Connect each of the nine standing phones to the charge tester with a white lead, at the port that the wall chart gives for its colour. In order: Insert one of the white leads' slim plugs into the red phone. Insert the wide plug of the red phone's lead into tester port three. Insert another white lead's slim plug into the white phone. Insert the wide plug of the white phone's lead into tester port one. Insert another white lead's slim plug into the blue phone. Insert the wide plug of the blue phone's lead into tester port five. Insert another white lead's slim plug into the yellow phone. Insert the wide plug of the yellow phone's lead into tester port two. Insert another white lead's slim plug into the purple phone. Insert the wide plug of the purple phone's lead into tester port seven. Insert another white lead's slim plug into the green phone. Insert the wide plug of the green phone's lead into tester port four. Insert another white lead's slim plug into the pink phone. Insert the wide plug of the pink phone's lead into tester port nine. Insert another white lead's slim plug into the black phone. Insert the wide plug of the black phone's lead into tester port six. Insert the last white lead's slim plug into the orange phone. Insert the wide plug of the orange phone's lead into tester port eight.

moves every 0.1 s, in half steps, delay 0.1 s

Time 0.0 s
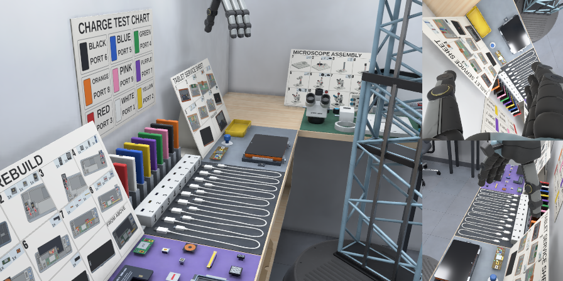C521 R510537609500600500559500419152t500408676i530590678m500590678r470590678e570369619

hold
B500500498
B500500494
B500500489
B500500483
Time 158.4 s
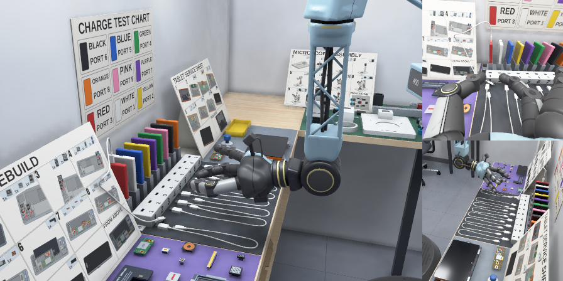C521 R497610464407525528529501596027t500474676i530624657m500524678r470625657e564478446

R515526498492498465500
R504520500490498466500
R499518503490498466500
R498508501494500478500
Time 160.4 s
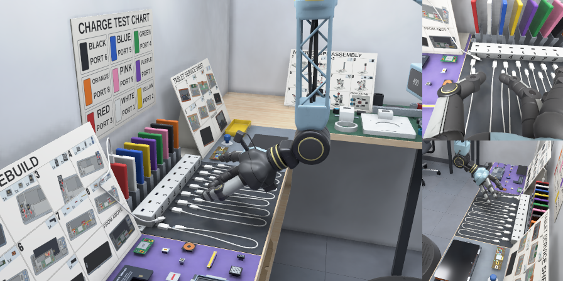C521 R503622478420556523528500596027t500474676i530624657m500524678r470624658e560469465

hold
R478502485505494497500
R454504471511490496500
R445504464516490496500
R447504463516490496500e509512463
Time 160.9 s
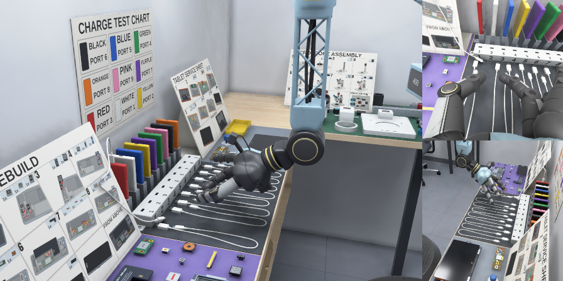C521 R498623475420556522524496597027t500474676i530624657m500524678r470624658e560469463

R447504463514490497500e509512463
R445504464514490497500
R445504464514490497500
R446504466516490496500
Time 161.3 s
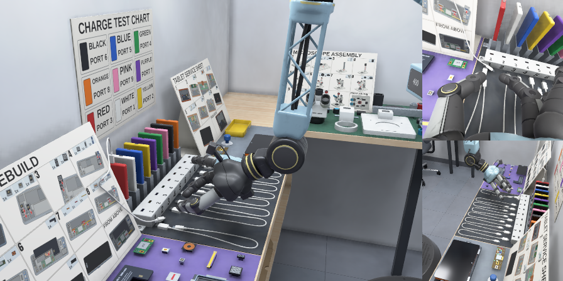C521 R486624467420556523516484597027t500474676i530624657m500524678r470624658e562472456

R448506465515490494500
R445504464513490495500
R445504464514488497500
R452504468514490497500
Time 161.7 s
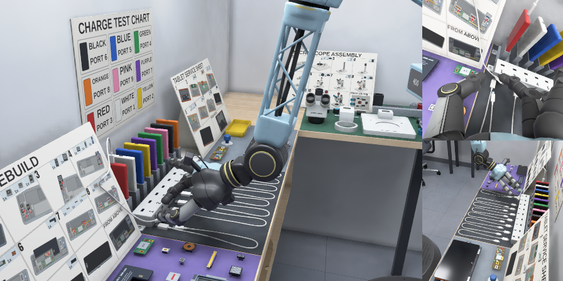C521 R474625459420556523508473596027t500474676i530624657m500524678r470624658e563476450

R470502480508494498500
R489498493
hold
hold
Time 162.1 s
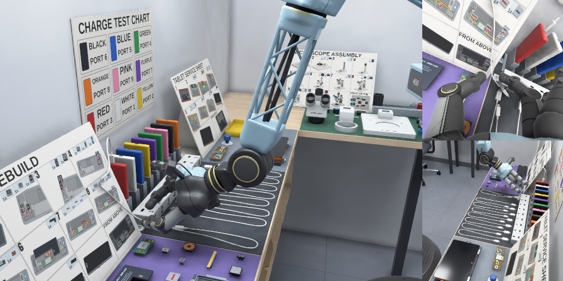C521 R467626454420556523503466594027t500474676i530624657m500524678r470624658e563479446

hold
R497506502
R491514505
R482522508
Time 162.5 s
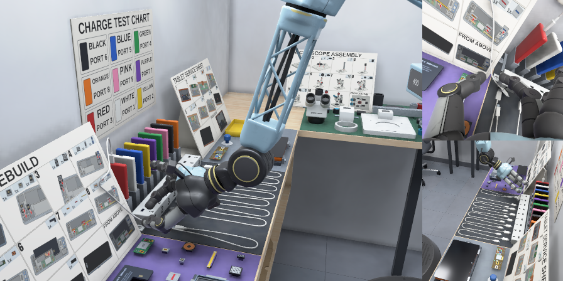C521 R467626455420556523503466594027t500474676i530624657m500524678r470624658e563480446

R473522509e488528500
R476516507
R488508502
R495502503
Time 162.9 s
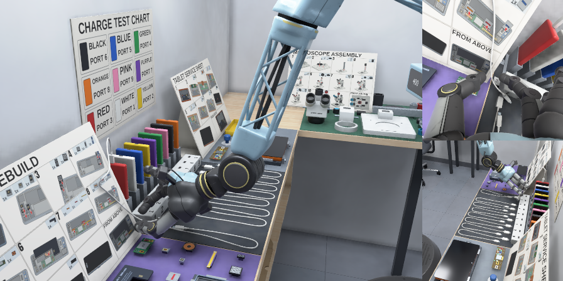C521 R462631456420556523503466594027t500474676i530624657m500524678r470624658e560485447

hold
hold
hold
Rt500514499m500492500
hold
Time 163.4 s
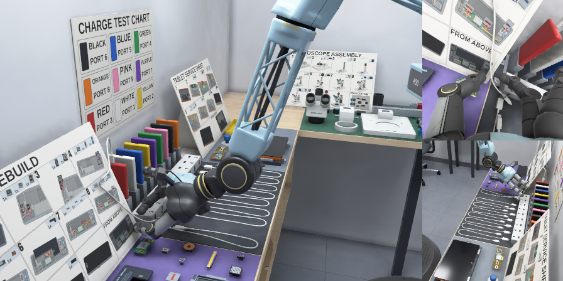C521 R461631456420556523503466594027t500474676i530624657m500524678r470624658e560485447

Rt500514499m500492500
Rm500490498
hold
Rm500494499
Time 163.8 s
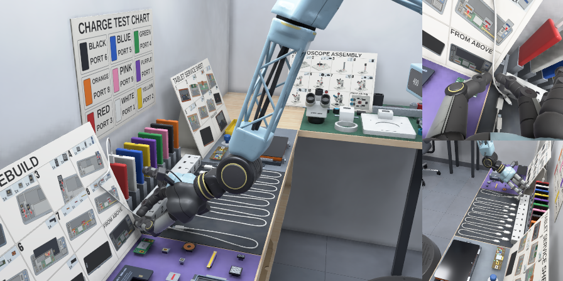C521 R461631456420556523503466594004t500488675i530624657m500515678r470624658e560485447

hold
hold
Rm500496499
hold
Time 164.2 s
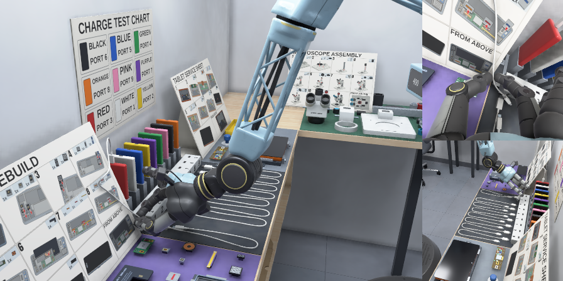C521 R461631456420556523503466594001t500488675i530624657m500512678r470624658e560485447

hold
R505478502497502502500
R509458504492506502500
R512448509490508503500
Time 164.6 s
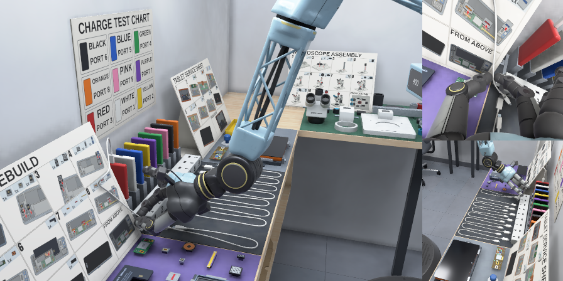C521 R462630456420556522504467594001t500488676i530624657m500512678r470624658e560484447

R514452517489508501500
R517458522488508502500
R518460529488508502500
R520468535489508504500
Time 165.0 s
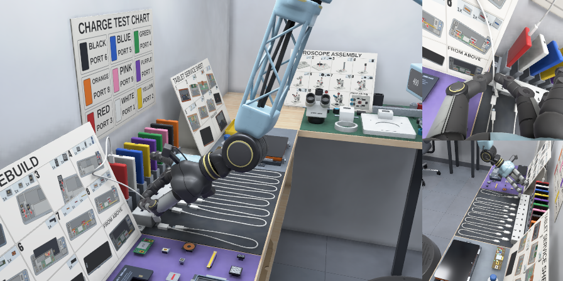C521 R465619460420556523510475596001t500488676i530624657m500512678r470624658e563473453

R520474539487510505500
R522482543484512504500
R521488546482512505500
R522500543480514505500
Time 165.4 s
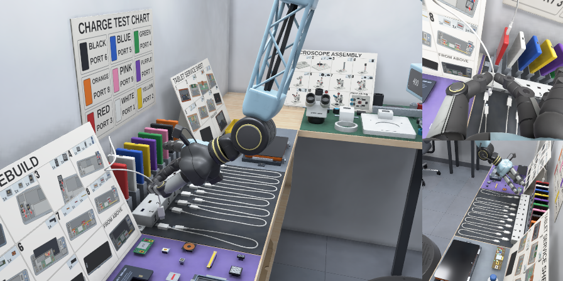C521 R469613468420556523518486597001t500488676i530624657m500512678r470624658e563466461

R518508536478514506500
R509506520486510503500
Re499502503
R500498500
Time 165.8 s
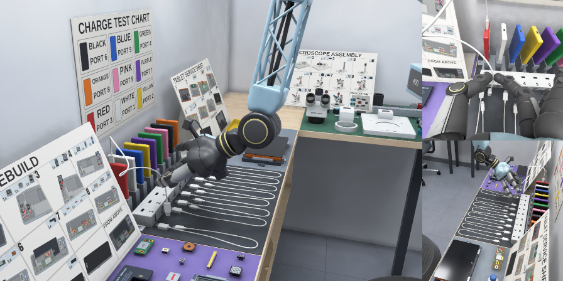C521 R473614475420556522527500596001t500488676i530624657m500512678r470624658e561465470

hold
hold
hold
hold
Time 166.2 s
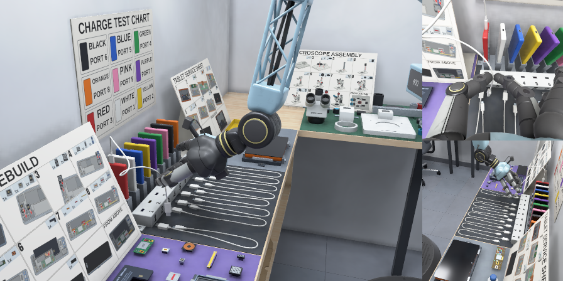C521 R473614475420556523527500596001t500488676i530624657m500512678r470624658e561465469

R500500500
hold
hold
hold
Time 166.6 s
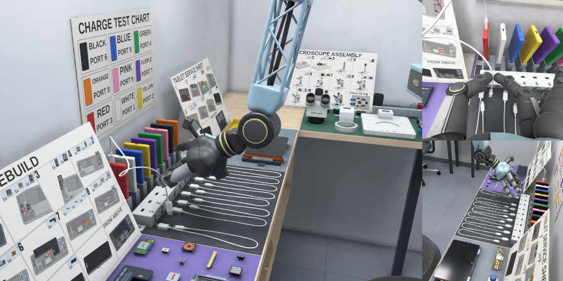C521 R473614475420556523527500596001t500488676i530624657m500512678r470624658e561465469

hold
hold
hold
hold
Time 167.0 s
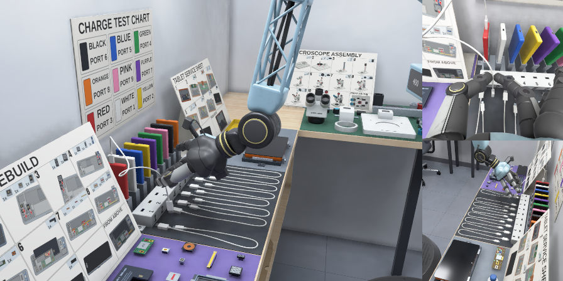C521 R473614475420556523527500596001t500488676i530624657m500512678r470624658e561465469

hold
hold
hold
hold
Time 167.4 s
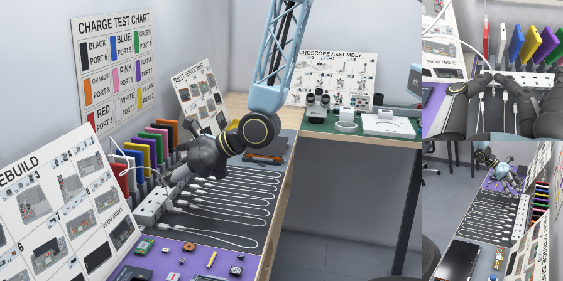C521 R473614475420556523527500596001t500488676i530624657m500512678r470624658e561465469

hold
hold
hold
hold
